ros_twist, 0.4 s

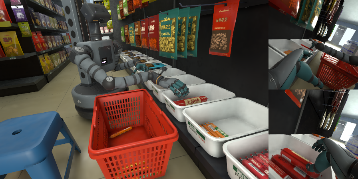R 648 -14 252, 66 3 -75, 68 -45 58, 58, tips 15 10 124, 21 83 125, 4 83 125, -13 84 121, -27 86 109. L 284 141 298, 13 -90 -42, -96 -2 -26, 96, tips 15 12 123, 21 -106 124, 4 -106 125, -13 -107 122, -28 -104 102. Camera 819 -739 591, -51 77 -38, 85 52 -9

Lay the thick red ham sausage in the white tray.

right_twist: {linear: {x: -0.075, y: -0.103, z: 0.109}, angular: {x: -0.21, y: -0.26, z: 0.22}}
right_gripper: {position: 0.058}
right_thumb: {thumb_x: 0.000, thumb_y: 0.000, thumb_z: 0.000}
right_index: {index_x: 0.000, index_y: 0.000, index_z: 0.000}
right_middle: {middle_x: 0.000, middle_y: 0.000, middle_z: 0.000}
right_ring: {ring_x: 0.000, ring_y: 0.000, ring_z: 0.000}
right_little: {little_x: 0.000, little_y: 0.000, little_z: 0.000}
left_twist: {linear: {x: 0.000, y: 0.000, z: 0.000}, angular: {x: 0.00, y: 0.00, z: 0.00}}
left_gripper: {position: 0.096}
left_thumb: {thumb_x: 0.000, thumb_y: 0.000, thumb_z: 0.000}
left_index: {index_x: 0.000, index_y: 0.000, index_z: 0.000}
left_middle: {middle_x: 0.000, middle_y: 0.000, middle_z: 0.000}
left_ring: {ring_x: 0.000, ring_y: 0.000, ring_z: 0.000}
left_little: {little_x: 0.000, little_y: 0.000, little_z: 0.000}
